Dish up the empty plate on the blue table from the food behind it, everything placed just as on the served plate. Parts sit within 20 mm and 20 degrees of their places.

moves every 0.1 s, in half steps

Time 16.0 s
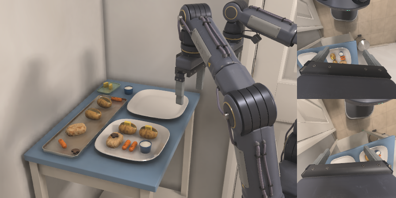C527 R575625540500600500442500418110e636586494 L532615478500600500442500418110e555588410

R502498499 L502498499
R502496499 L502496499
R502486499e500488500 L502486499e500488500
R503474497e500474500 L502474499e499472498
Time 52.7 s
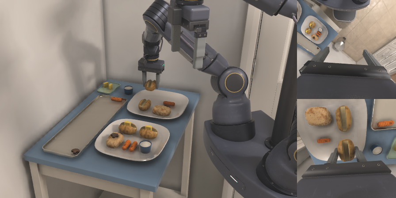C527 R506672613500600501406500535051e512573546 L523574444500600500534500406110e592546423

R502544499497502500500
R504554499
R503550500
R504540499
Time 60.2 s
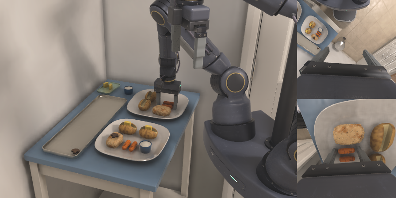C527 R524688592500600500406500534065e518567545 L523574445500600500534500406110e592547423

hold
hold
hold
R502478499
R500454500500500500494e517480467
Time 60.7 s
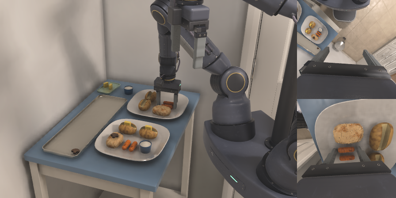C527 R524686592500600500406500534065e518567545 L523574445500600500534500406110e592547423

R494430505500496500500e523474456
R483420517500490500500e524476461
R461426538500484500500e512488480
R442446555500480500500e492508506
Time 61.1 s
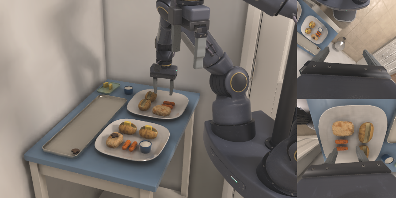C527 R518671598500600500403500526059e523562538 L524574444500600500534500406110e592547423

R428468569500480500500e472526529
R425486572498480501500e463538542
R423496573498480501500
R420498576501480502500
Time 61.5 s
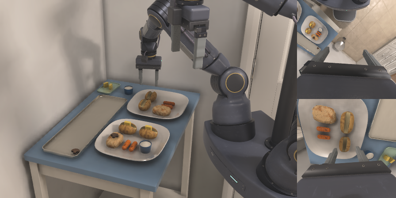C527 R503668611501600499401501513059e516569545 L523574444500600500534500406110e592547423

R423500573501482502500
R420502573501480502500
R423508570500480503500
R431512564500482503500
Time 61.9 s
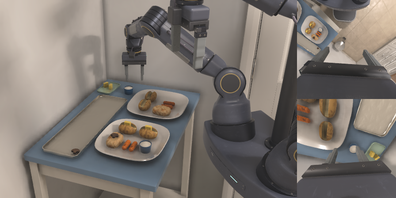C527 R485670628500600499400500498059e509581557 L523574445500600500534500406110e592547423

R451514550501486502500
R466512534501490502500e486546530
R482508516
hold
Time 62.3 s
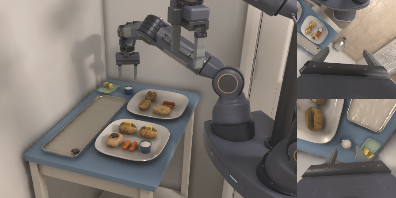C527 R478672634500600500400500492059e507591565 L523574445500600500534500406110e592547423

R500500500
hold
hold
hold
R504514499
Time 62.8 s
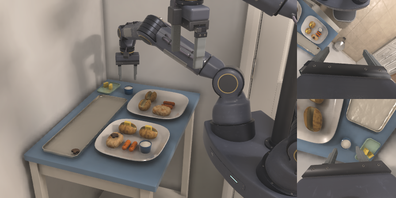C527 R478672635500600500400500492059e506591565 L523574445500600500534500406110e592547423

R506534500
R506550500
R503552500500500500497
R502546499500498500496
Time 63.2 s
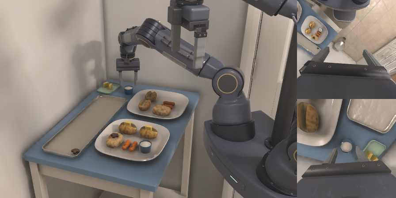C527 R479682635500600500400500492059e505595566 L523574445500600500534500406110e592547423

R503534500
R503524500501500502500
R503518497501500502497
hold
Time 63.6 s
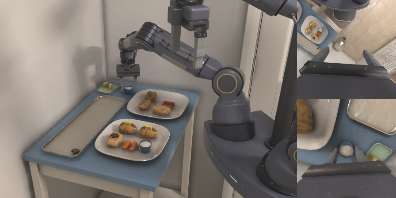C527 R479688635500600500400500491053e504598567 L523574445500600500534500406110e592547423

R502500499500500500497
hold
R504498499500500500497
hold
